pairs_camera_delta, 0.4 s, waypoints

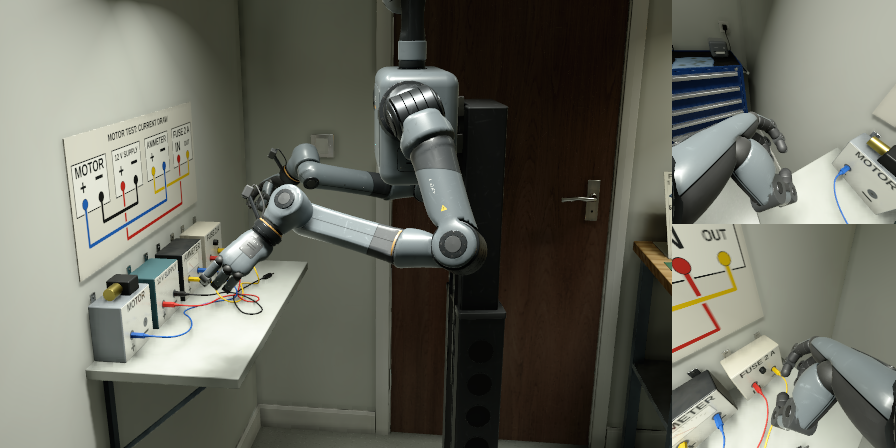R -238 -39 2014, -55 83 -11, -35 -12 93, 11, tips 17 27 108, 26 66 109, 6 44 75, -13 41 67. L -248 117 1434, -55 65 53, 37 -38 85, 12, tips 17 -27 107, 26 -66 109, 6 -43 75, -13 -40 67. Base. Camera 1611, -1 -96 -27

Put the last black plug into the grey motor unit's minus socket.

R: position x=+1 y=+0 z=+0 rotation rx=-0.3 ry=+0.1 rz=-0.1 grip=+1 thumb thumb_x=+0 thumb_y=-1 thumb_z=+1 index index_x=+0 index_y=+0 index_z=+0 middle middle_x=+0 middle_y=+0 middle_z=+0 ring ring_x=+0 ring_y=+0 ring_z=-1 | L: rotation rx=+0.0 ry=+0.0 rz=+0.0 grip=+1 thumb thumb_x=+0 thumb_y=+0 thumb_z=+0 index index_x=+0 index_y=-1 index_z=-1 middle middle_x=+0 middle_y=+0 middle_z=+0 ring ring_x=+0 ring_y=+0 ring_z=-1 | base forward=+0 left=+0 turn_left=-14.5
